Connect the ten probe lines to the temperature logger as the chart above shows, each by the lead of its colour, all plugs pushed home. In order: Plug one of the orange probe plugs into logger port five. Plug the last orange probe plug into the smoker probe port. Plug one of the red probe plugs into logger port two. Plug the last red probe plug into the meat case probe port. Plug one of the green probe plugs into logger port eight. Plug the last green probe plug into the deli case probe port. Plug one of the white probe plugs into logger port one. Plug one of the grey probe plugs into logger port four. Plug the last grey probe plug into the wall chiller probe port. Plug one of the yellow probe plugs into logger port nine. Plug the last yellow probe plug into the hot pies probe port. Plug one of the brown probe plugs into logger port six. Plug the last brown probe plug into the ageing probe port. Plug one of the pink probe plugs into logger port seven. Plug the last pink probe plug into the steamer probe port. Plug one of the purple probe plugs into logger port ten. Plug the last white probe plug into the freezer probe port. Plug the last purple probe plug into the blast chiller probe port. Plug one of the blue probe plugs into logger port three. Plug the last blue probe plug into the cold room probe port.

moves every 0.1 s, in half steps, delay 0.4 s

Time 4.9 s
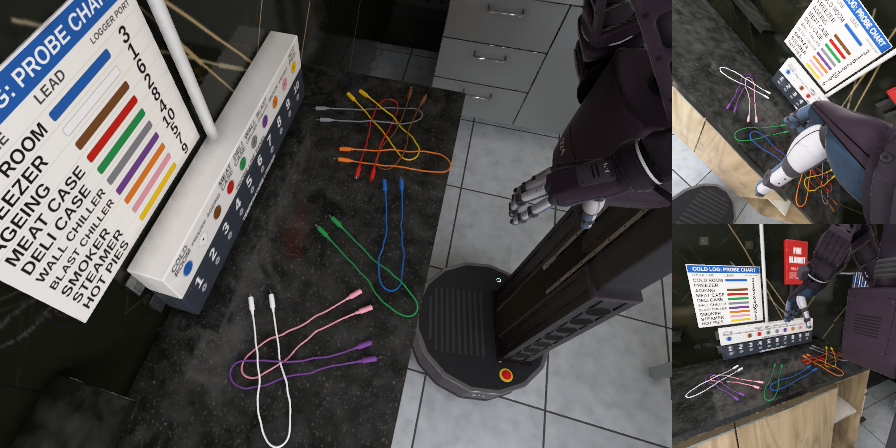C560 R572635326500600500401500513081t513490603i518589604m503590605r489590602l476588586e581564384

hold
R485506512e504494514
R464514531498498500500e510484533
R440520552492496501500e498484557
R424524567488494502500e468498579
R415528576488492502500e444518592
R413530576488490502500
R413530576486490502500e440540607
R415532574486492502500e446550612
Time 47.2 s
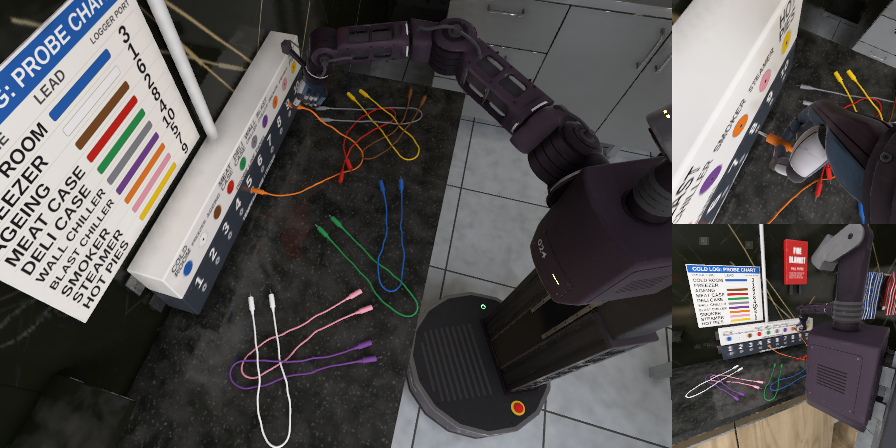C560 R468692442447574459524559577002t516528590i515547591m505538553r492536547l482535543e554643432

R504498500
hold
hold
R486498499
R472498501502498502500
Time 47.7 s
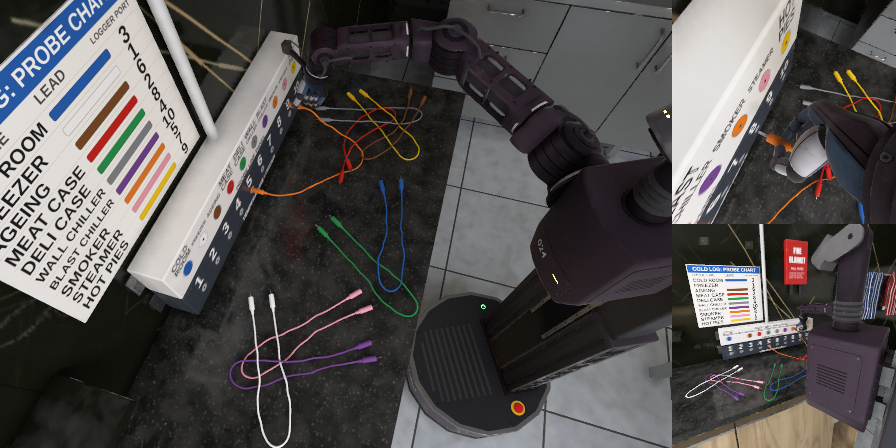C560 R468692443447574459524559577002t516528590i515547591m505538553r492536547l482535543e554643433

R472498501502496502500
R484498501
R492498502
R494498502
R494498500
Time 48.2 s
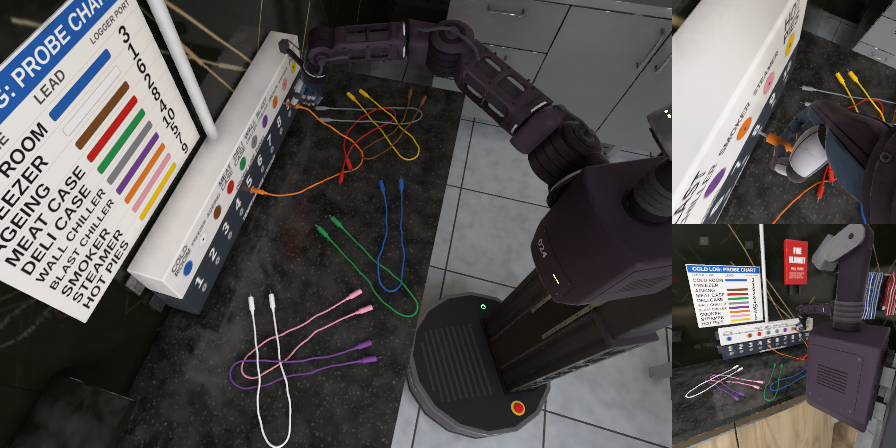C560 R466692443447574459523559577002t516528590i515547591m505538553r492536547l482535543e551643430

R494498500
hold
hold
hold
hold
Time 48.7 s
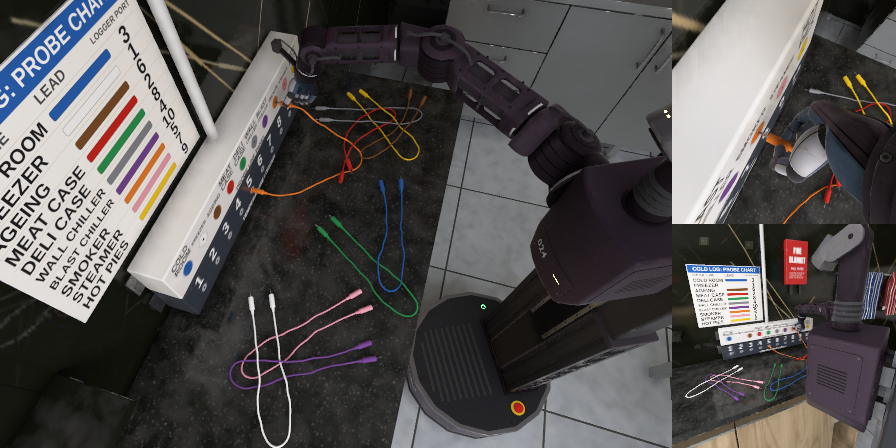C560 R462692444447574459522559578002t516528590i515547592m505538553r492536547l482535543e547643427

hold
Rt501508497i502491495
R500498498500502500500t501509496i502490494
R496496498502510506500t501510496
R490496498503516512500t501511495i501489493
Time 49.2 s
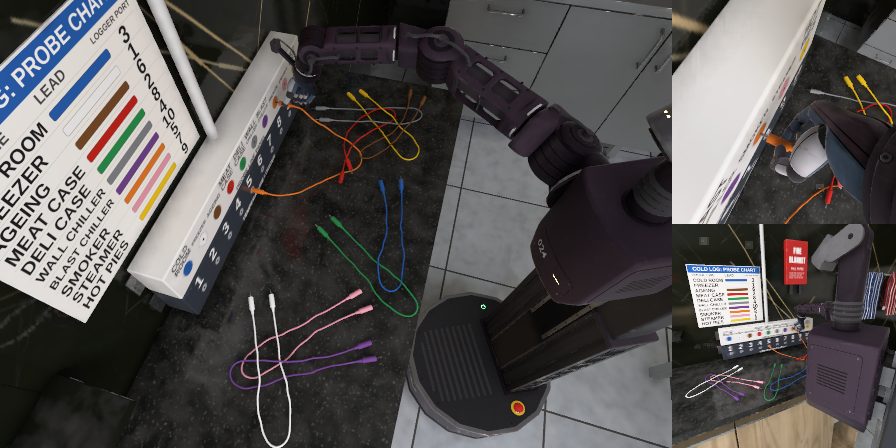C560 R462692444447574459522559578002t516528590i515547592m505538553r492536547l482535543e547643427

R486494499502514508500t502513494i502487492
R484494499500510502500t503515492i502485490
R484496499500506498500t503517491i503483489
R484498499500504498500t504519489i504482487
R482500499500502498500t505520488i505480485
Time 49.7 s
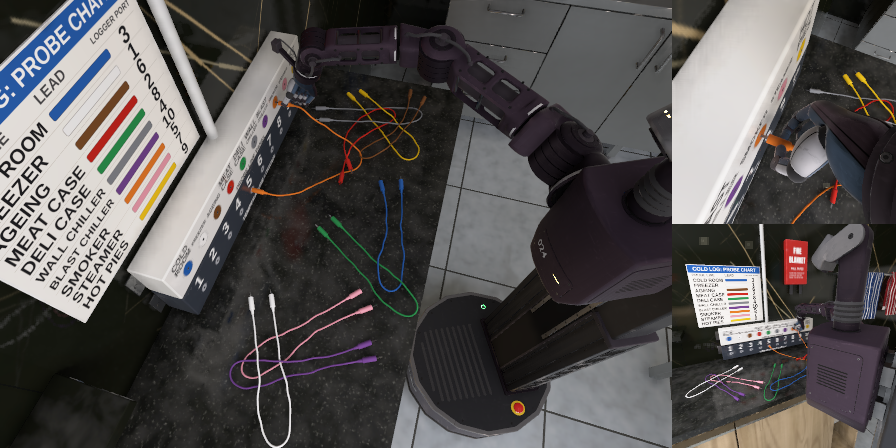C560 R461692445442573463524559577001t515529590i517547592m505538553r492536547l482535543e548643428

R482500499
hold
Rt506520487
R486500499
hold
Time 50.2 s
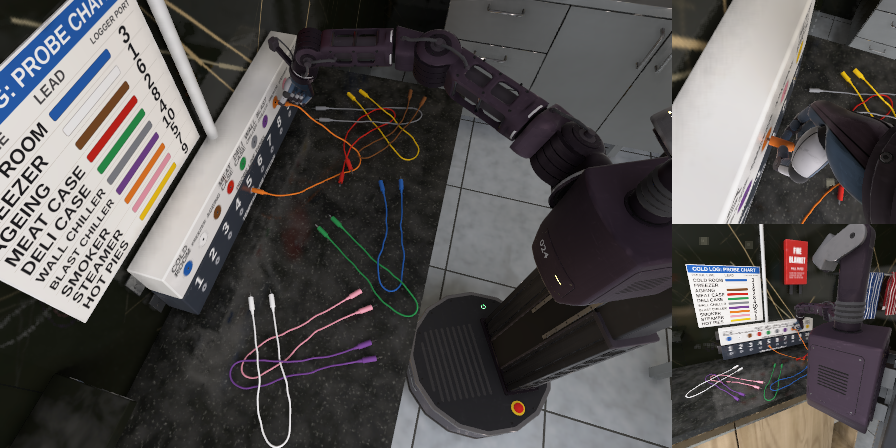C560 R459691445441573466529559576001t512529590i515548592m505538553r492536547l482535543e544643424

hold
hold
hold
R496498496t503511494i502488493
R500500494t500501500i500498500
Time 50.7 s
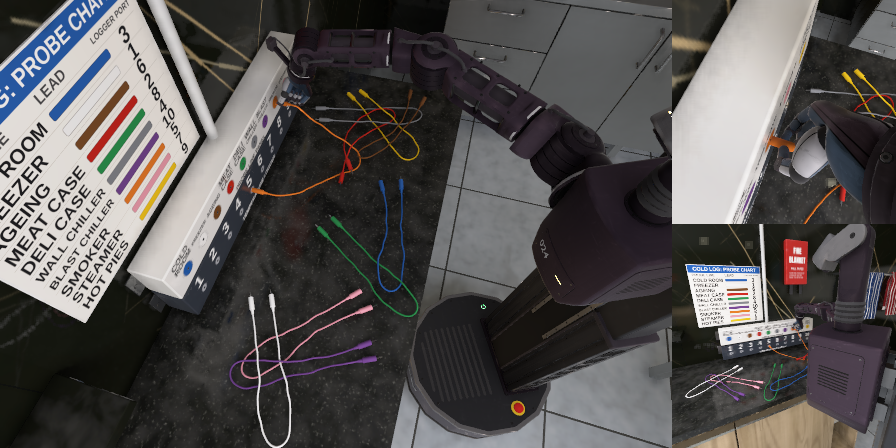C560 R458691445441573466529559576000t512530590i515548592m505538553r492536547l482535543e542644423

Rt499498500i499502500
R500498494t500496500i499504500
Rt500492500i498509499m500499502r500500501l500500501
R506496496t502492501i499509499m500500505l500499503
R518484505t502496500i499506499m500500505r500498505l500498505
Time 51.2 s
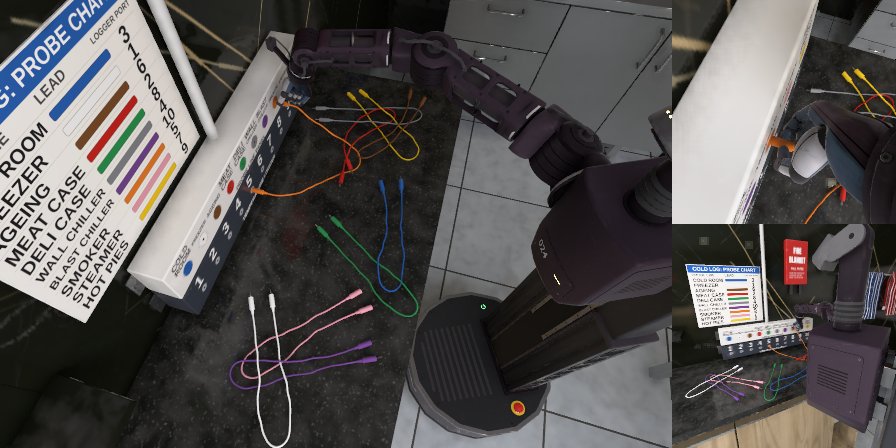C560 R458691445440573467529559576001t512529590i517548592m505538553r492536547l482535543e543643424

R532468509i500501500m500500505r500499503l500499503
R556456502t501501500m500500504r500498504
R577452489m500499504r500498503l500500501
R585454478t501500500r500499503
R581462469t501500500r500501503l501499503
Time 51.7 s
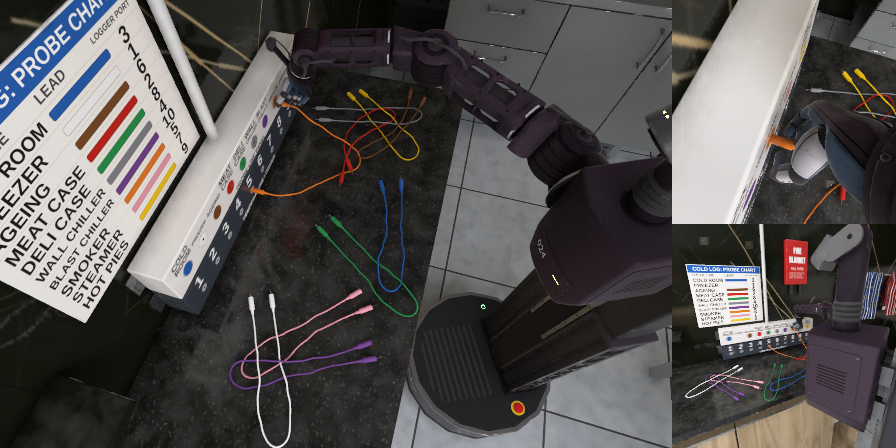C560 R459690445440573466529558576014t513521590i514558591m505537557r492535549l482534545e545643425

R567472469r500501502e563502531
R551480474e547492520
R531490483e524490509
hold
hold
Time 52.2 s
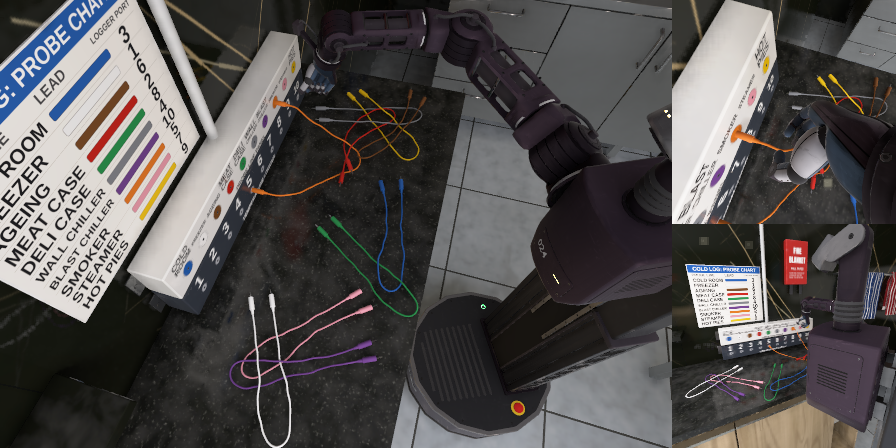C560 R476680443440573467529558576013t514522590i514558592m505536562r492533554l482533548e563641437

hold
hold
hold
B499497500
B495489500
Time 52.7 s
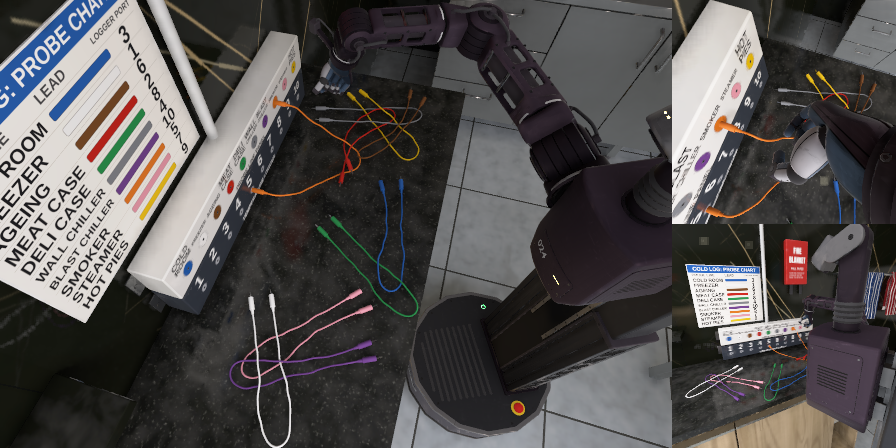C560 R483678440440573466529559576013t514522590i514558592m505536562r492534556l482533550e569640440

B489477500
B484466500
B480457500
B477451500
B476449500
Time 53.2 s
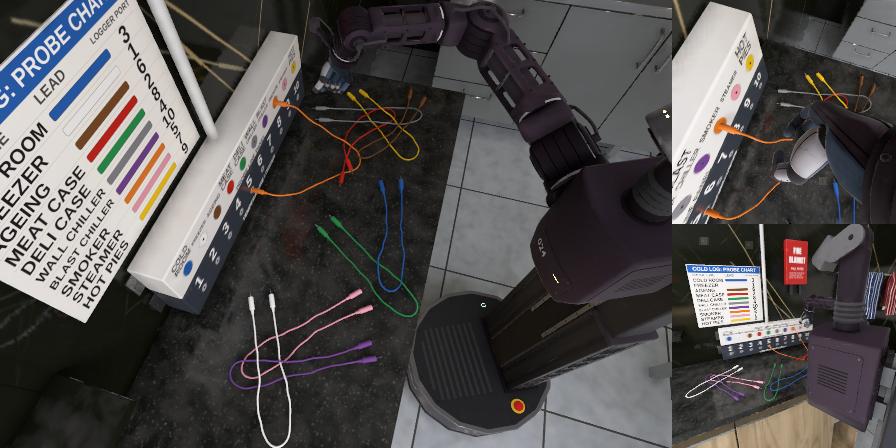C560 R483677441441573467529558576013t514522590i514558592m505536562r492534556l482533550e570640442

B477450500
B479454500
R500498494 B482462500
B487471500
B492483500
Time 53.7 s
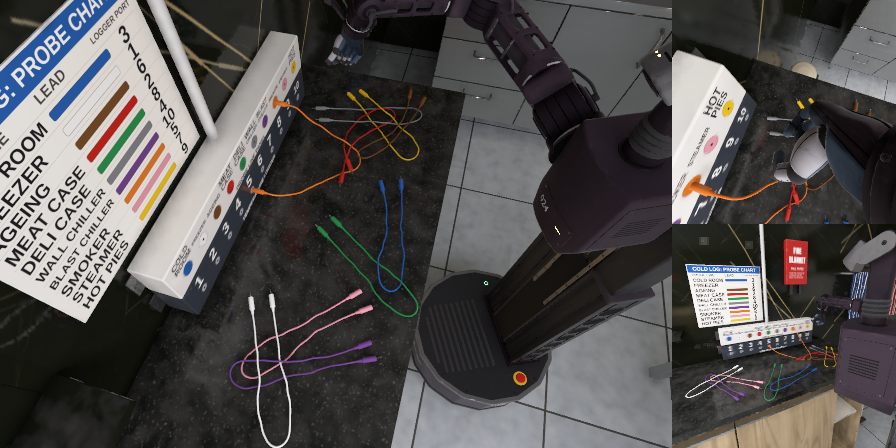C560 R491678468441573466529559575013t514522590i514558592m505536562r492534556l482533550e577640465

hold
hold
hold
hold
hold
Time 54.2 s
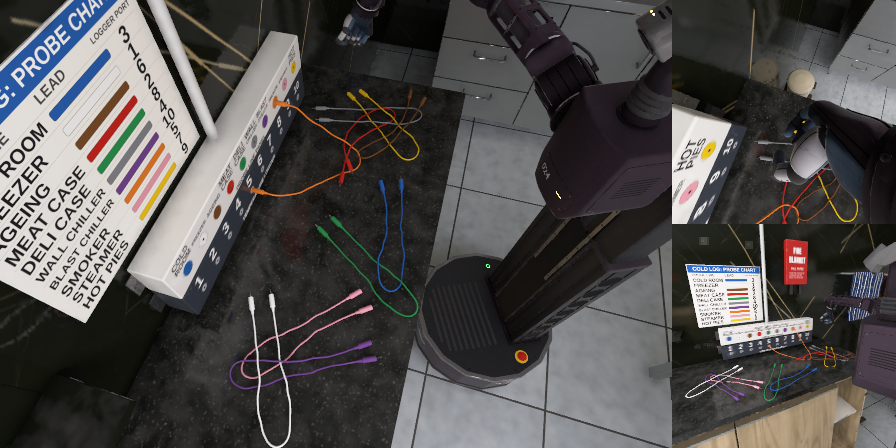C560 R496678484440573466529559575013t514522590i514558592m505536562r492534556l482533550e582640484

hold
hold
hold
hold
hold
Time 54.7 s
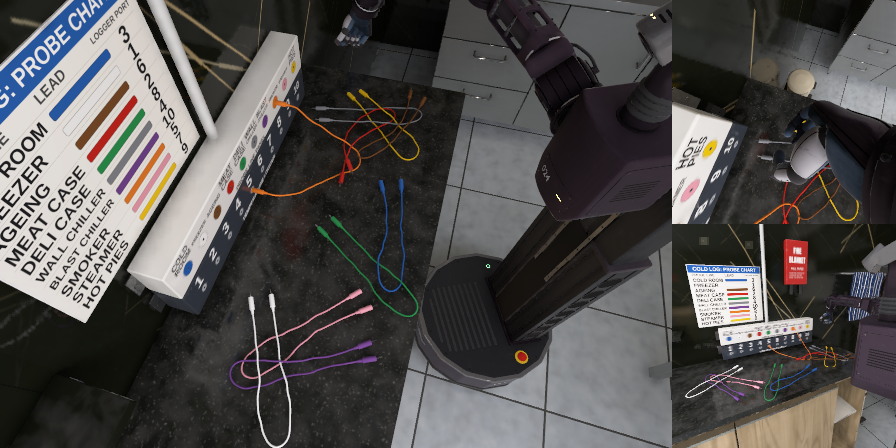C560 R496678483440573466529559576013t514522590i514558592m505536562r492534556l482533550e582640484

R507508472502496500500
R514516449504490498500
R516518443508480498500
R512514452510470496500
R510512460512462497500
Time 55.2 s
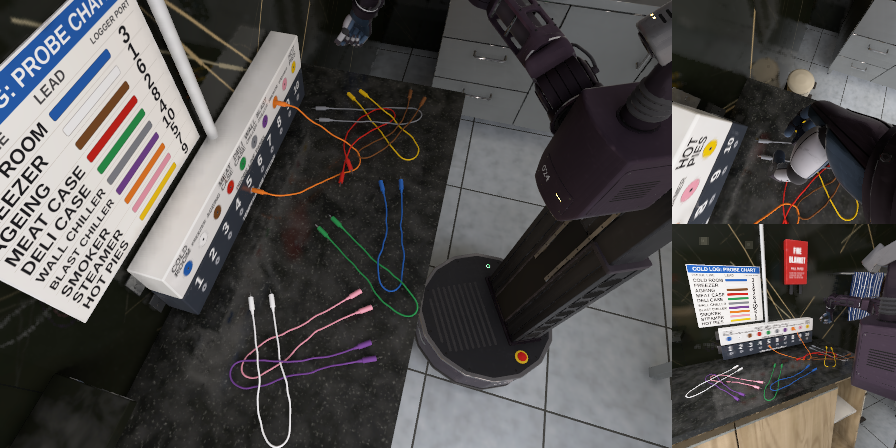C560 R496678483440573466529559576013t514522590i514558592m505536562r492534556l482533550e582640484

R508510462512460497500
R508512460512460499500
R506512458514462501500
R506512458514462501500
R506512460514462501500
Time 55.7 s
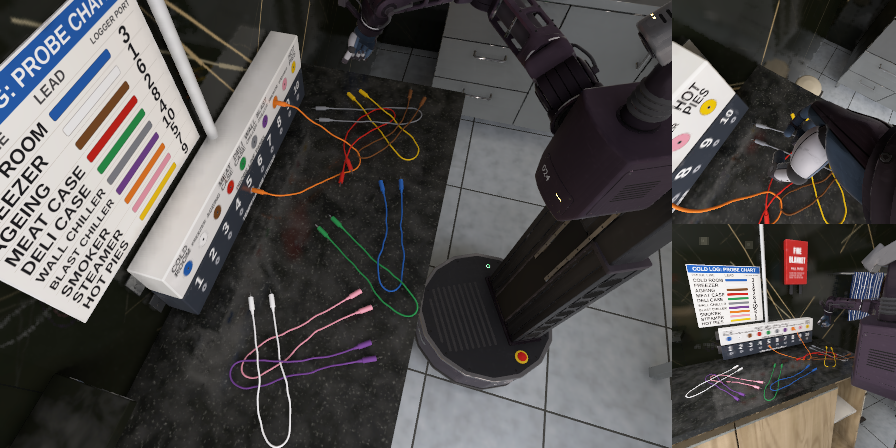C560 R499682471451577460511551585013t514522590i514558592m505536562r492534556l482533550e583642484

R504512460512462502500
R502512460512462502500
R502514460512462504500
R500514460514462505500
R496514460512462506500
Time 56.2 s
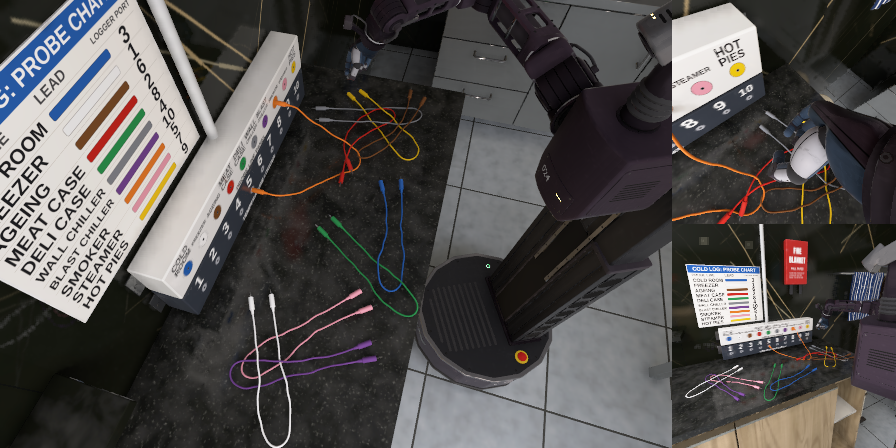C560 R501686461465583455482541590013t514522590i514558592m505536562r492534556l482533550e583643485

R494514460512462506500e494512500
R494514462512462506500
R492514464512462508500
R490516464510462510500
R492520464510462510500
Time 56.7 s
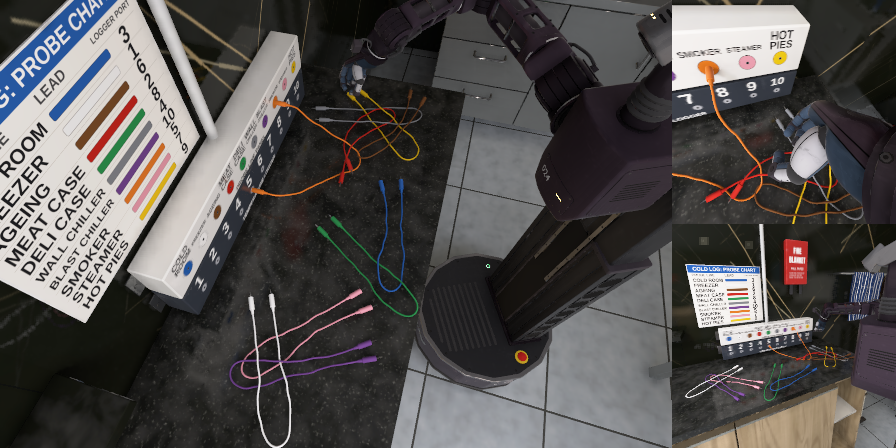C560 R501689451477586455451530582013t514522590i514558592m505536562r492534556l482533550e582643484

R491526466508462510500
R491528470508462510500
R493532476508462510500e498520502
R495534480507462512500e500524502
R497538486505462512500
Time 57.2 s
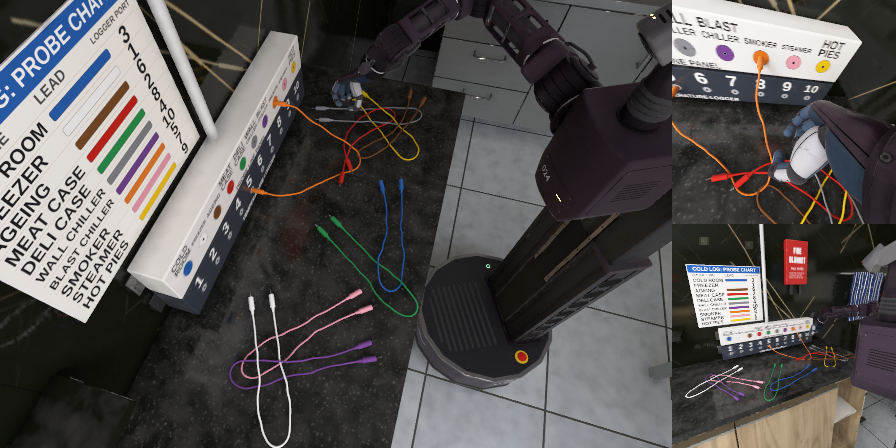C560 R499694442485589457424518563013t514522590i514558592m505536562r492534556l482533550e580645483

R499538488505462514500
R500542492503466512500
R500546494502472510500
R500550496502484506500
R500548496
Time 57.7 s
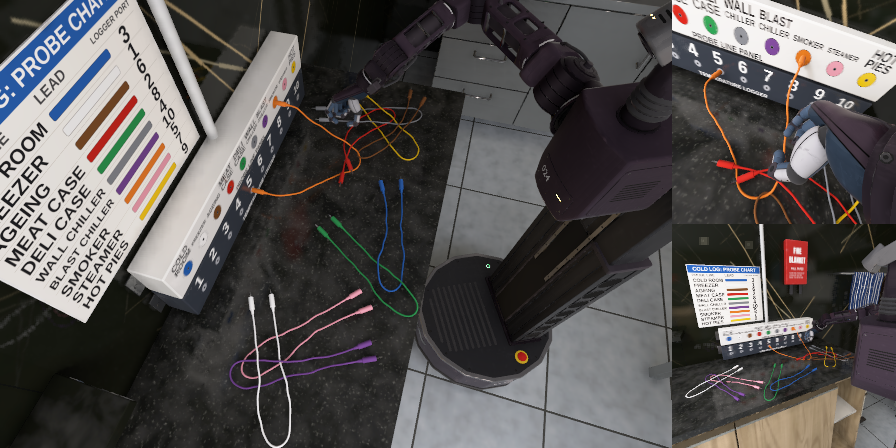C560 R497703437491591459406506535013t514522590i514558592m505536562r492534556l482533550e579649483

R502532498500498500500
R502514498
hold
hold
hold
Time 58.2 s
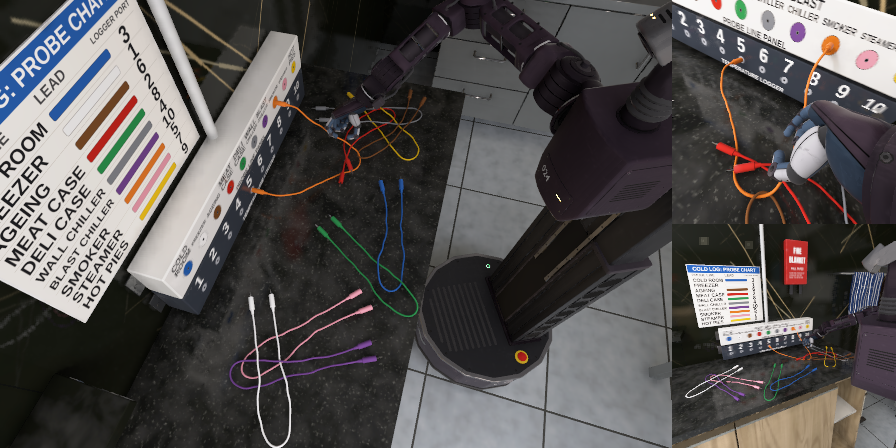C560 R497715436492591459402500519013t514522590i514558592m505536562r492534556l482533550e577652483

hold
R500498498
R498498498
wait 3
R501502474
R500506448
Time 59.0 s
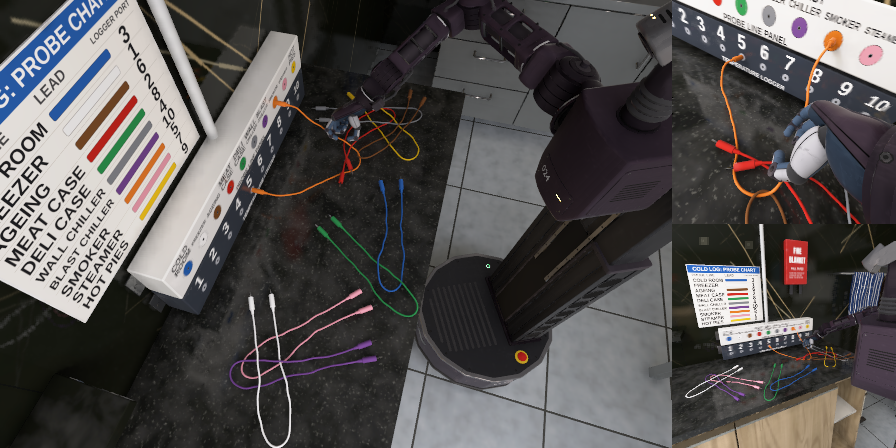C560 R497716436493591458402500518013t514522590i514558592m505536562r492534556l482533550e577652483

R499510424
R497516418
R499526430500498502500
R500536452
R503540476
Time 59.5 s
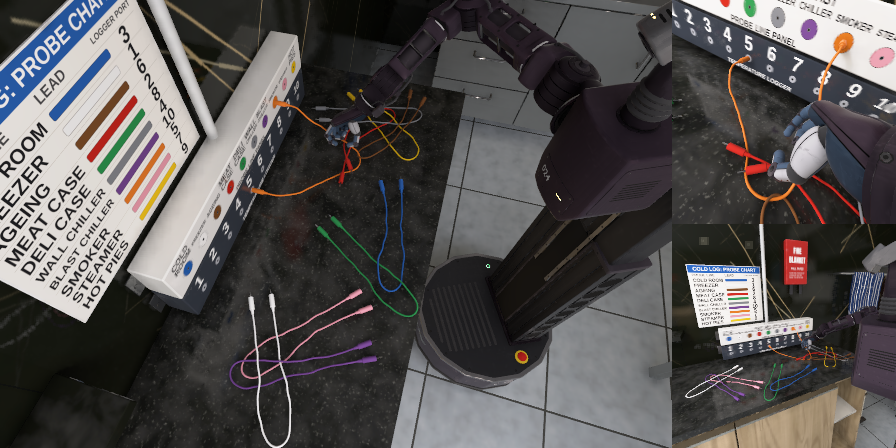C560 R496717430493591459402500518013t514522590i514558592m505536562r492534556l482533550e574652481

R502536492
R502522498
hold
hold
hold
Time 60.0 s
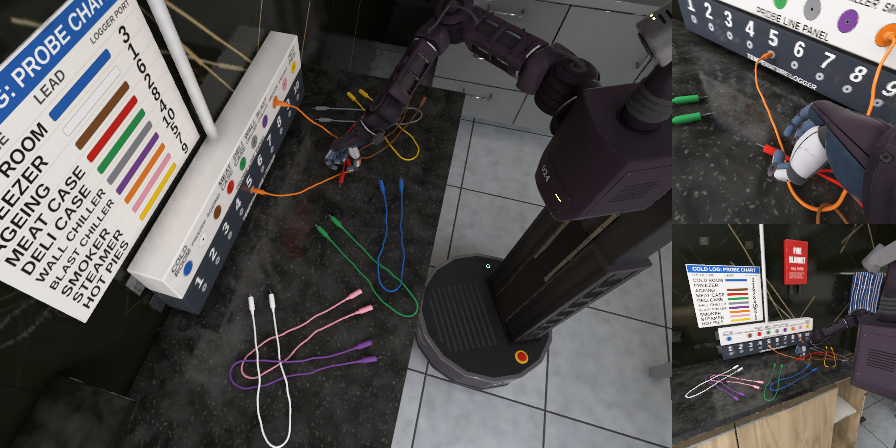C560 R496725417493591459402500517013t514522590i514558592m505536562r492534556l482533550e565656476

hold
R498514500
R496528500
R496530500
R500522498
R502512498
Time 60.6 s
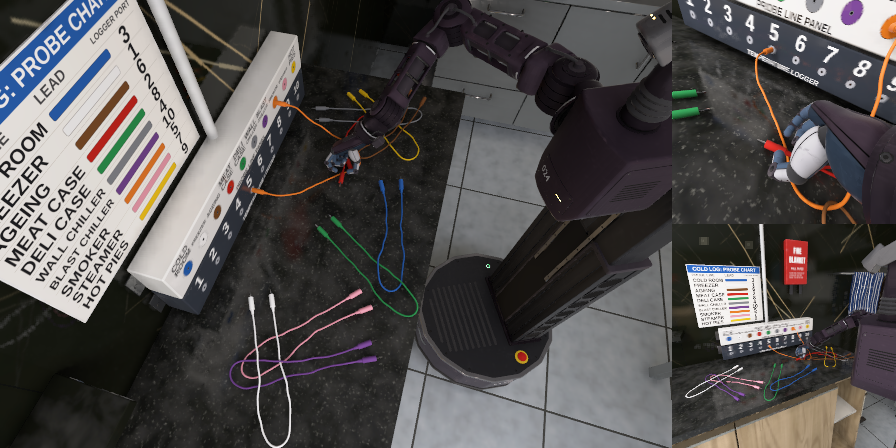C560 R496727417492591459402500517013t514522590i514558592m505536562r492534556l482533550e565657475

hold
R502506498500500498500
hold
Ri499500502
R504506498
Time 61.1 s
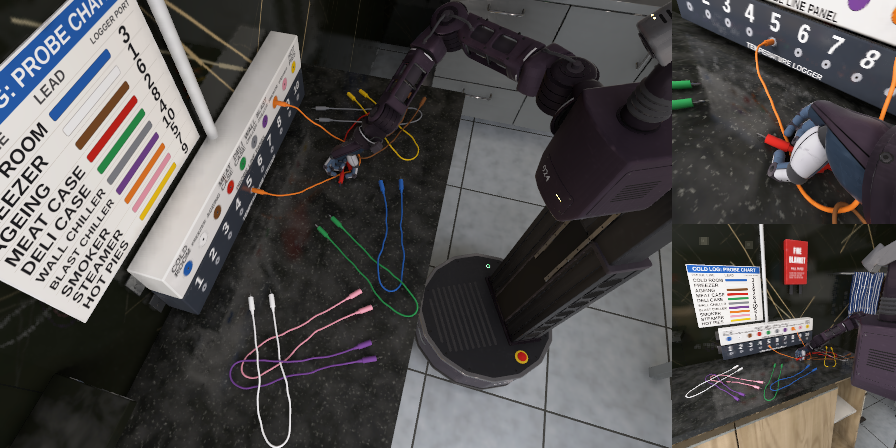C560 R495732418492591458401499517013t514522590i515557590m505536562r492534556l482533550e563660474

hold
Ri499501502
Ri499501503
hold
R504504498
